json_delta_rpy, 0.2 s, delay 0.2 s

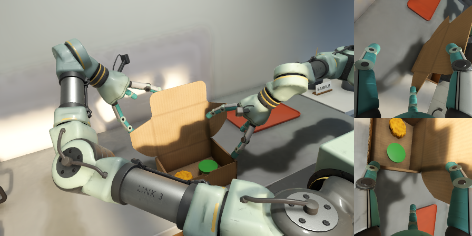R 464 35 123, 48 44 -76, 87 -38 33, 142, tips 0 -83 147, 70 41 146, -71 41 146. L 580 264 233, 8 -63 -77, -52 -68 51, 142, tips 0 82 147, 71 -41 147, -71 -41 147. Base. Camera -84 423 554, 81 -32 -48, -42 -90 -10

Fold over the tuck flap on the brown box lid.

{"right": {"position": {"x": 0.3, "y": 0.4, "z": -1.0}}, "left": {"position": {"x": -18.7, "y": -6.3, "z": -4.9}, "rotation": {"roll": 0.9, "pitch": -0.2, "yaw": -0.1}}}
